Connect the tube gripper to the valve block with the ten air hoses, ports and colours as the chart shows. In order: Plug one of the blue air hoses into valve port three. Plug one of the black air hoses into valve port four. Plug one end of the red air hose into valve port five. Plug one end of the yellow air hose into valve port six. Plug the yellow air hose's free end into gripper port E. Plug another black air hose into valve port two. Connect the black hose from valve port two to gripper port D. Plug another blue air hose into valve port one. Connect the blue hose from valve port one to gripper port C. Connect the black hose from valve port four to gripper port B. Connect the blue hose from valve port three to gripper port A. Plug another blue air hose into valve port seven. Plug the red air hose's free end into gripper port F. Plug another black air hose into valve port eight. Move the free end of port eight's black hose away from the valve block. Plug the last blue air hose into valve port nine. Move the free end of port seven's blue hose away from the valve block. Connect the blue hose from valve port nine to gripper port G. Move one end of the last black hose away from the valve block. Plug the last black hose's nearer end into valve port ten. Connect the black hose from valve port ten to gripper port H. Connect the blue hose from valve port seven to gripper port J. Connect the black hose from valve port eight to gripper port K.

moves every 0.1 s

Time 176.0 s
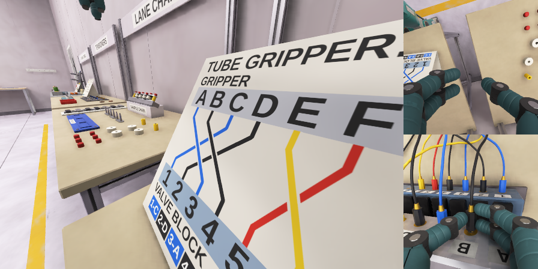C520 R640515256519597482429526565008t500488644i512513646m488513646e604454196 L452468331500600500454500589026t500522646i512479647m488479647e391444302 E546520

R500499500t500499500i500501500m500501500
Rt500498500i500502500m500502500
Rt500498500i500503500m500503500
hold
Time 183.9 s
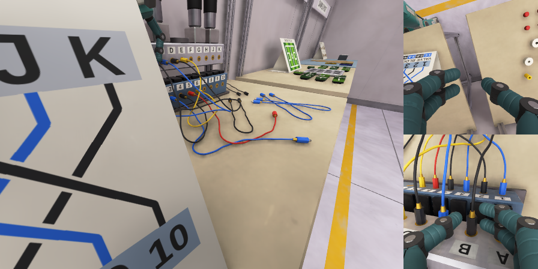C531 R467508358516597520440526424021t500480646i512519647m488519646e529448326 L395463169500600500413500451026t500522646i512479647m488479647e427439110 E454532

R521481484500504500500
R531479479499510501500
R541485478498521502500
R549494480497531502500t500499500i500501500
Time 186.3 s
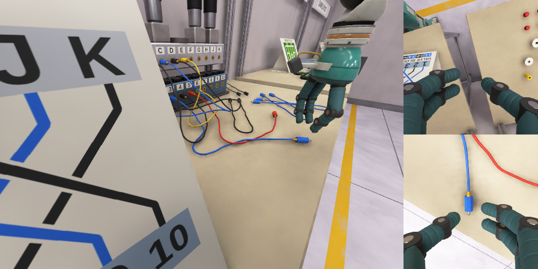C531 R564539322499600500508500600027t500478646i512521647m488521647e625448292 L395463169500600500413500451026t500522646i512479647m488479647e427439110 E454532

hold
hold
R497505499500501499500
R495512499500503498500t500501500i500498500m500499500
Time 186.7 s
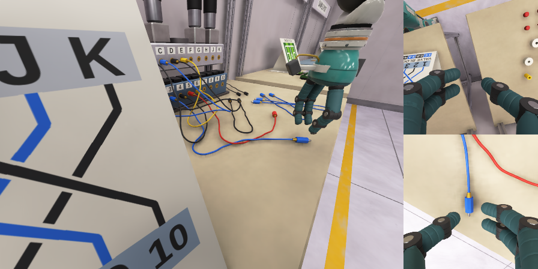C531 R564540322500600500509500600027t500478646i512521647m488521647e624448293 L395463169500600500413500451026t500522646i512479647m488479647e426439110 E454532

R494519499500503497500m500498500
R495523499500503497500t500503500i500497500m500497500
R497520499t500505498i500496498m500496499
R499515500t500502500i500499500m500498500
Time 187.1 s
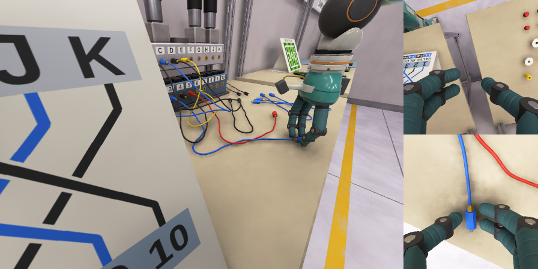C531 R562549321504600500513500599019t500481645i512518646m488518646e618447301 L395463169500600500413500451026t500522646i512479647m488479647e427439110 E454532

R500507500
hold
R501504499t500503501i500497501m500496500
hold
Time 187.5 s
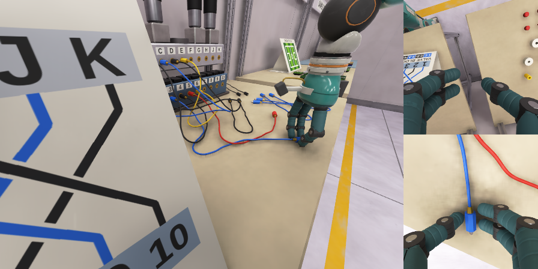C531 R562549321503600500513500599016t500483645i512517646m488516646e618447302 L395463169500600500413500451026t500522646i512479647m488479647e427439110 E454532

R501504499500500499500t500504500m500495500
Rt500505500i500496500m500496500
Rt500505500i500496500m500495500
Rt500499500i500496500m500499500
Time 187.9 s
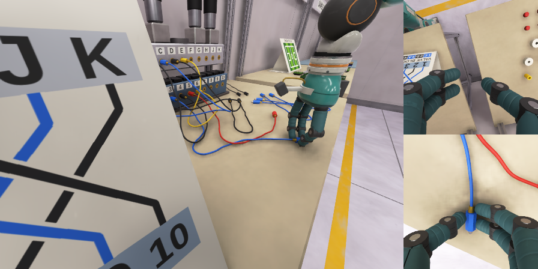C531 R562549321503600500512500599010t500486646i512513646m488513647e618447302 L395463169500600500413500451026t500522646i512479647m488479647e427439110 E454532

Rt500499500i500499501
Rt500507498i500496499m500494498
Rt500515494i500492497m500489496
Rt500521491i500488495m500486494
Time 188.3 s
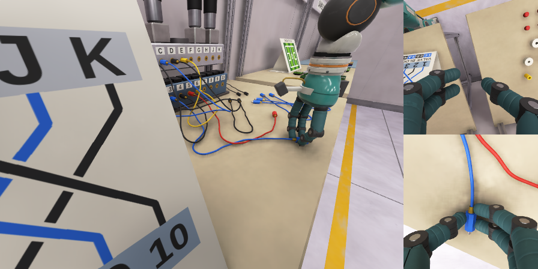C531 R562549321503600500513499599007t500487645i512511646m488512646e618447302 L395463169500600500413500451026t500522646i512479647m488479647e427439110 E454532

Ri500488495m500486494
Rt500518492i500488495
hold
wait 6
R501496501
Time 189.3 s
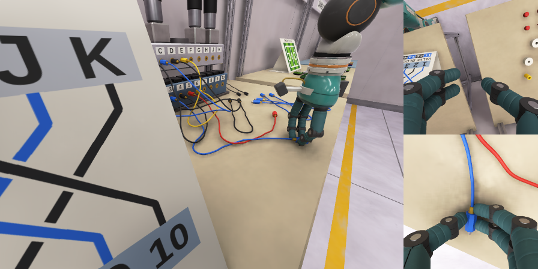C531 R562549321504600500513499599007t500488645i512511646m488512646e618447302 L395463169500600500413500451026t500522646i512479647m488479647e427439110 E454532

R500487501500499500500
R493473501500495500500
R486463500499489500500e506502493
R473460500499479500500e497503505
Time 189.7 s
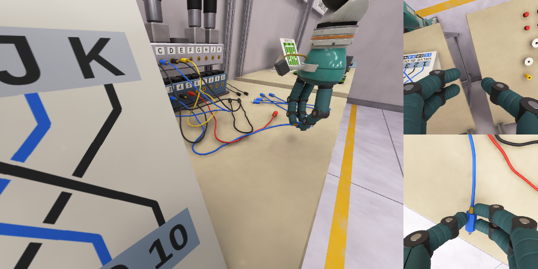C531 R557537321503600500500500600007t500488645i512511646m488512646e620448299 L396463169500600500413500451026t500522646i512479647m488479647e427439110 E454532

R462462502499469500500
R457464502498465500500
R455464502498464500500
R455465501498463499500
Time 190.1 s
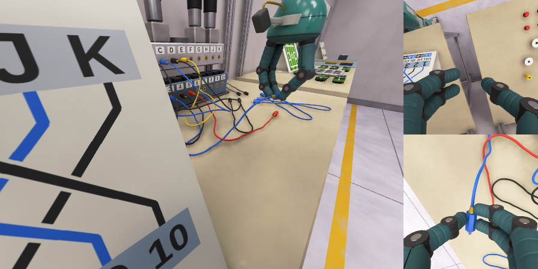C531 R539520322504600500449502586007t500488645i512511646m488512646e611446309 L396463169500600500413500451026t500522646i512479647m488479647e426439110 E454532

R456465501498463499500
R455467503499464500500
R455469504499464500500
R455472505499464499500e456486519
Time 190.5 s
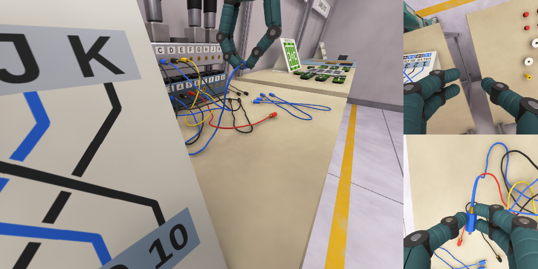C531 R519505323505600501411504546007t500488645i512511646m488512646e593441320 L396463169500600500413500451026t500522646i512479647m488479647e426439110 E454532

R455475506499463499500e455485515
R456480508499464499500e456487511
R457485511499464499500
R457489514500464500500
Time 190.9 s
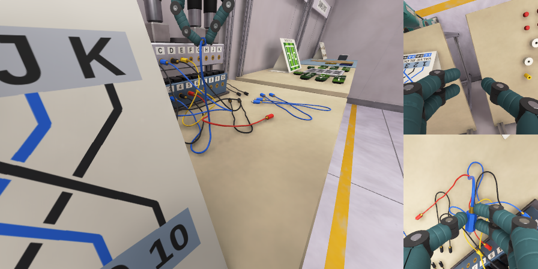C531 R499497327506600503400506492007t500488645i512511646m488512646e573436325 L396463169500600500413500451026t500522646i512479647m488479647e427439110 E454532

R457498517500464499500
R457506521501464499500
R456513524501463500500e458509505
R458518526501465500500e460510503
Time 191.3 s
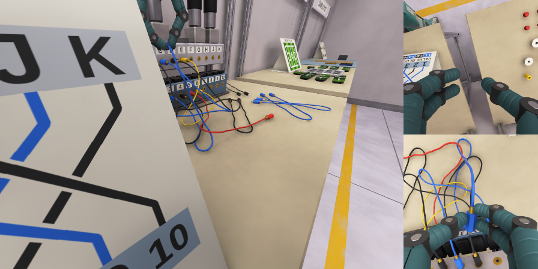C531 R480500336505600506420508441007t500488645i512511646m488512646e554438328 L395463169500600500413500451026t500522646i512479647m488479647e426439110 E454532

R460519527501469500500e460513501
R465519526501478500500
R471518524501487500500
R480517519501494500500
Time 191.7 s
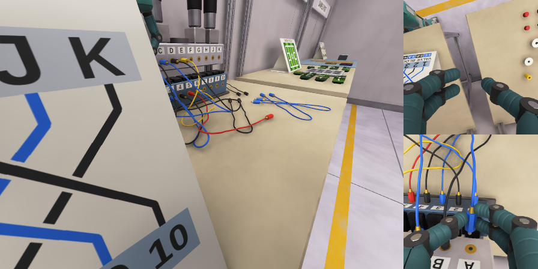C531 R465509346504600507440509421007t500488645i512511646m488512646e538445328 L395463169500600500413500451026t500522646i512479647m488479647e427439110 E454532

R487511513
R494506507
hold
hold
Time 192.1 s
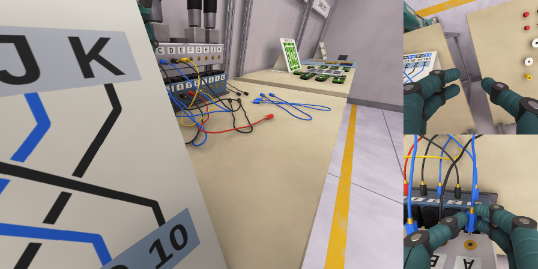C531 R463511349504600508440509420007t500488645i512511646m488512646e533447327 L396463169500600500413500451026t500522646i512479647m488479647e426439110 E454532

hold
R497499502501499501500
R495499504
R494498504500498500500
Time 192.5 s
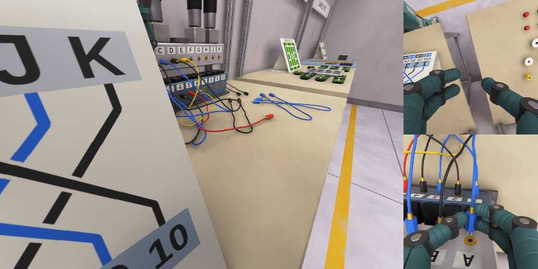C531 R461510350503600509441509420007t500488645i512511646m488512646e533447327 L395463169500600500413500451026t500522646i512479647m488479647e426439110 E454532

R494499504
R495499504500499500500
R496500504
R496500504
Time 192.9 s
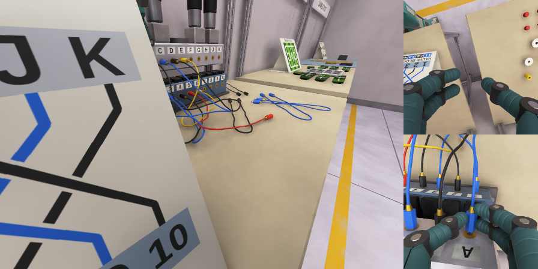C531 R459510351503600509442509419006t500488645i512512646m488512646e530448326 L396463169500600500413500451026t500522646i512479647m488479647e426439110 E454532

R495500505
R494500506
R493500508
R493500508
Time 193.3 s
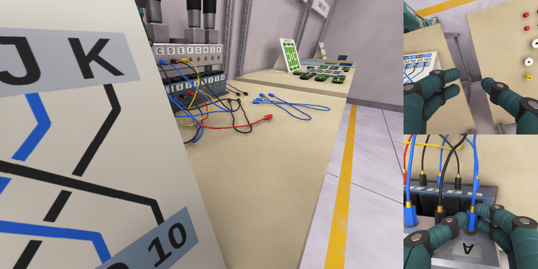C531 R458510353504600508443509419007t500489645i512512646m488512647e527449326 L396463169500600500413500451026t500522646i512479647m488479647e426439110 E454532

R492499509
R491499510
R492499509
R491499510
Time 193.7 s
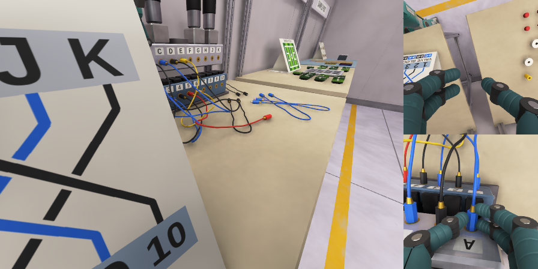C531 R457510354504600507443509418007t500489644i512513646m488513647e525450326 L396463169500600500413500451026t500522646i512479647m488479647e426439111 E454532

R491498510
hold
hold
R494500505
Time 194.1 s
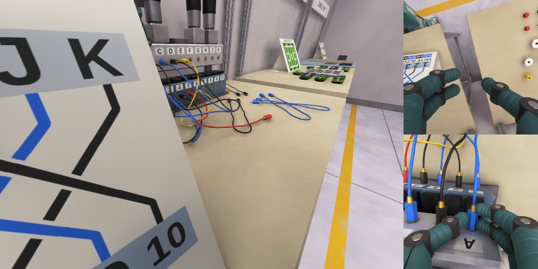C531 R457510354505600507443509418007t500489644i512513646m488513647e525450325 L396463169500600500413500451026t500522646i512479647m488479647e426439110 E454532

R497501502
R500501499e507494502
R502502497i500486494m500484493
R502502497t500510495i500491496m500489495
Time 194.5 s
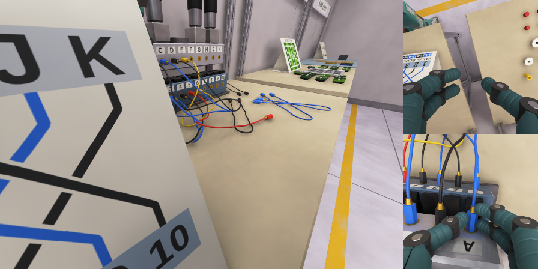C531 R459510353503600509442509419006t500489645i512513646m488513647e529448326 L395463169500600500413500451026t500522646i512479647m488479647e427439110 E454532

Rt500500499i500499499m500498498
Rt500493501i500505501m500505500
Rt500492501i500507501m500506500
R501500499t500492501m500506501
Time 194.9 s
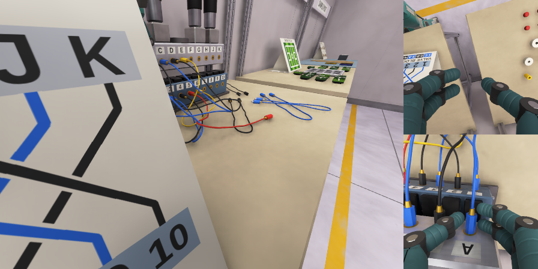C531 R459510352503600509442509419018t500482645i512517646m488517646e529448326 L395463169500600500413500451026t500522646i512479647m488479647e426439110 E454532

Rt500496500i500503500m500503500
Rt500499500m500501500
Rt500501500
hold
R500499500
R504494496
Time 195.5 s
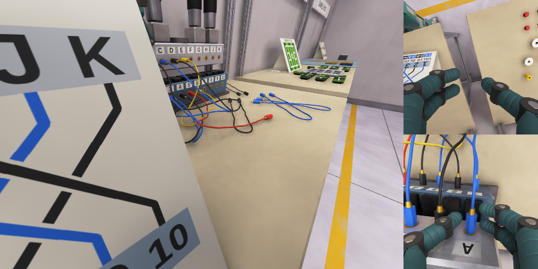C531 R459509352503600509442509419021t500480646i512519646m488519647e529448326 L395463169500600500413500451026t500522646i512479647m488479647e427439110 E454532

R509488491
R514483486
R517481484499499500500
R515485487499497500500
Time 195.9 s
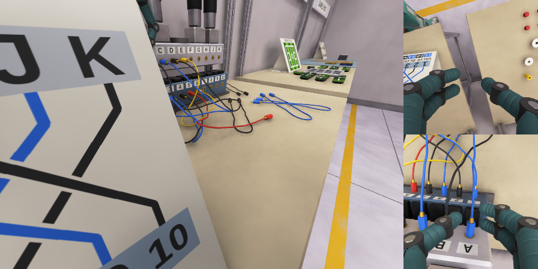C531 R465502346502600509443508418021t500480646i512519646m488519647e537443327 L396463169500600500413500451026t500522646i512479647m488479647e426439110 E454532

R510492492499497500500
R504498497499498500500
hold
R500500500
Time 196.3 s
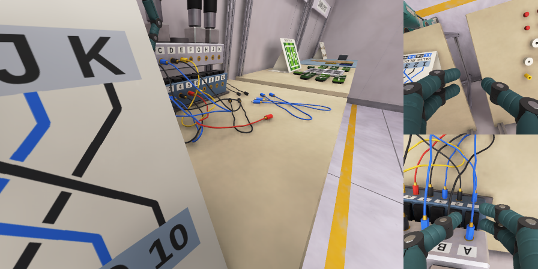C531 R467501345502600508445508417021t500480646i512519646m488519647e540442328 L395463169500600500413500451026t500522646i512479647m488479647e426439110 E454532

hold
hold
B500498500
B500495500
B500491500
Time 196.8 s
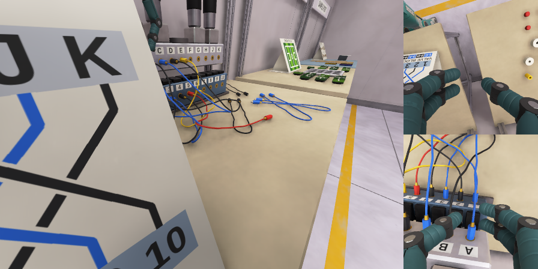C531 R467501345502600508445508417021t500480646i512519646m488519647e540442327 L395463169500600500413500451026t500522646i512479647m488479647e426439110 E454532

B500487500
B500483500
B500480500
B500477500
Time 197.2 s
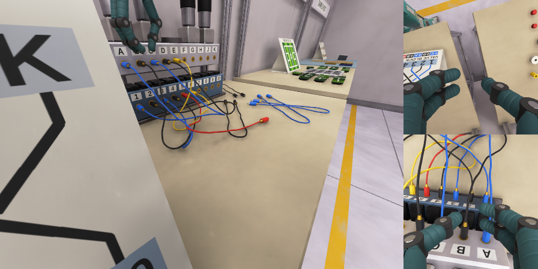C531 R467501345502600508445508417021t500480646i512519646m488519647e539442327 L395463169500600500413500451026t500522646i512479647m488479647e426439109 E454532

B500474501
B500472501
B500469500
B500467500
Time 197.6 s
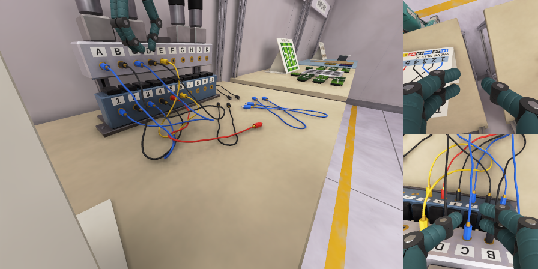C531 R467501345502600508445508417021t500480646i512519646m488519647e539442326 L395463169500600500413500451026t500522646i512479647m488479647e425439109 E454532

B500466500
B500464501
B500463501
B500462500
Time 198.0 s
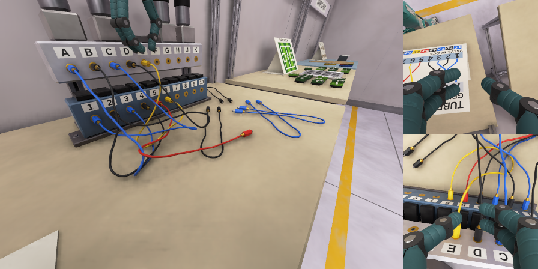C531 R467501345502600508445508417021t500480646i512519646m488519647e538442326 L395463169500600500413500451026t500522646i512479647m488479647e425439108 E454532

B500462500
B500462500
B501463501
B501463501
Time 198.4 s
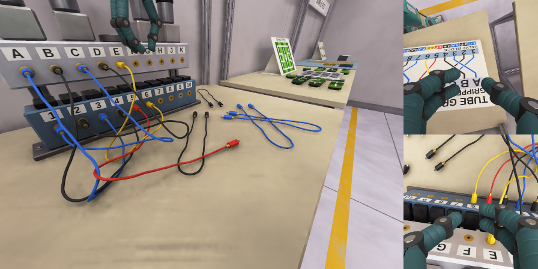C531 R467501345502600508445508417021t500480646i512519646m488519647e539442326 L396463169500600500413500451026t500522646i512479647m488479647e425439108 E454532

B500464500
B500466500
B500468500
B500471500
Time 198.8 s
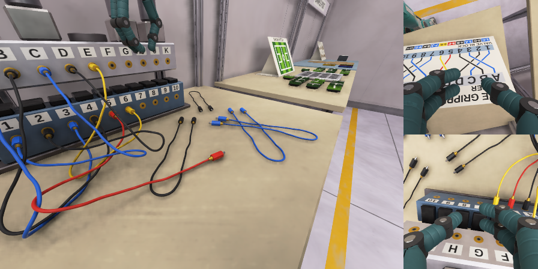C531 R467501345502600508445508417021t500480646i512519646m488519647e539442326 L396463169500600500413500451026t500522646i512479647m488479647e425439109 E454532

B500473500
R499500499 B500475501
B500478501
B500482500
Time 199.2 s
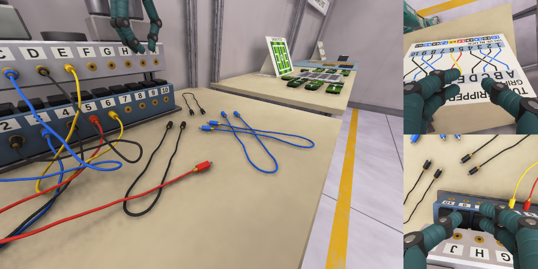C531 R467501345502600508445508417021t500480646i512519646m488519647e539442327 L396463169500600500413500451026t500522646i512479647m488479647e426439109 E454532

B500486500
B500489500
B500492500
hold
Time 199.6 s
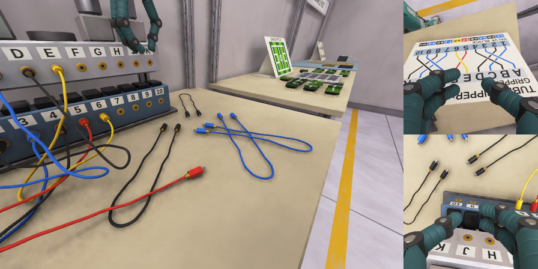C531 R467501345502600508445508417021t500480646i512519646m488519647e540442327 L396463169500600500413500451026t500522646i512479647m488479647e426439110 E454532

hold
hold
R504504497500499500500
R512510495499497500500t500499500i500501500m500501500
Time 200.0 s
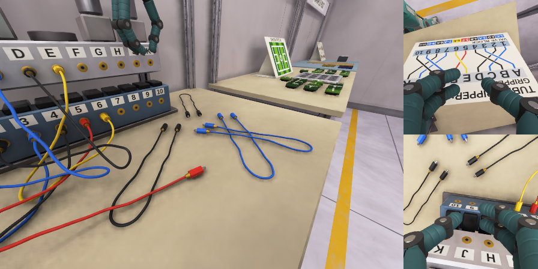C531 R468502344502600508446508416021t500480646i512519646m488519647e541442328 L395463169500600500413500451026t500522646i512479647m488479647e427439110 E454532

R522517493498495500500
R529523489498492500500t500498500i500502500
R535529486497490501500t500499500i500501500m500501500
R539531484497490501500t500499500i500501500m500501500
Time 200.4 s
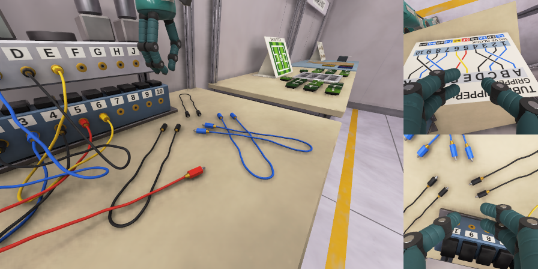C531 R482513339500600505457505410024t500479646i512520646m488520647e554445330 L395463169500600500413500451026t500522646i512479647m488479647e427439110 E454532

R537530485497490500500m500501500e535506501
R531525488497491500500
R522518491498494500500
R514513494498496500500t500499500i500501500m500501500
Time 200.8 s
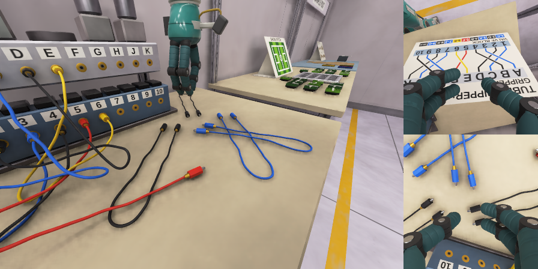C531 R494523334500600502468502405025t500478646i512521646m488521647e567448330 L395463169500600500413500451026t500522646i512479647m488479647e426439110 E454532

R511512495498496499500
R511514496499496500500
R509522497499497500500
R508530497499498500500
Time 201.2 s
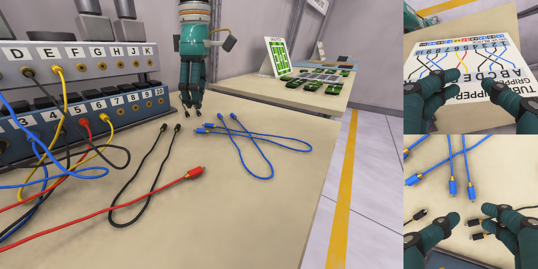C531 R498531332500600500473500404027t500477646i512521646m488521647e570451331 L395463169500600500413500451026t500522646i512479647m488479647e426439110 E454532

R504527498
R501519499
R500509500
hold
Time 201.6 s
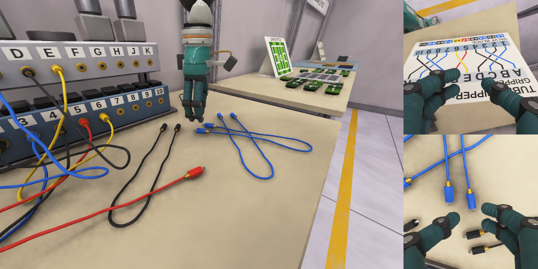C531 R499538332500600500474500404027t500477646i512521646m488521647e570454331 L395463169500600500413500451026t500522646i512479647m488479647e426439110 E454532

R500500500
hold
E503500
E519503
E547507
E575511
